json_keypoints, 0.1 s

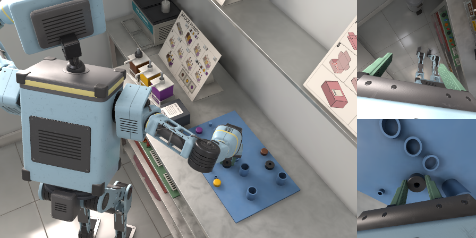R 151 -628 25, -1 0 -100, 7 -100 0, 41. L 358 243 408, 0 0 -100, 0 -100 0, 110. Base. Camera -948 -633 1578, 64 14 -76, 22 -97 1
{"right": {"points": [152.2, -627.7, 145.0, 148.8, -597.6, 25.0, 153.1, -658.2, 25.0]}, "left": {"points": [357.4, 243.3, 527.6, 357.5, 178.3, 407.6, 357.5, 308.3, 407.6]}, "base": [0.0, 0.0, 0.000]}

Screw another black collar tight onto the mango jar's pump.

{"right": {"points": [153.6, -626.3, 159.0, 150.3, -601.1, 39.0, 154.4, -651.9, 39.0]}, "left": {"points": [357.3, 243.4, 527.9, 357.4, 178.4, 407.9, 357.4, 308.4, 407.9]}, "base": [0.0, -0.1, 0.000]}
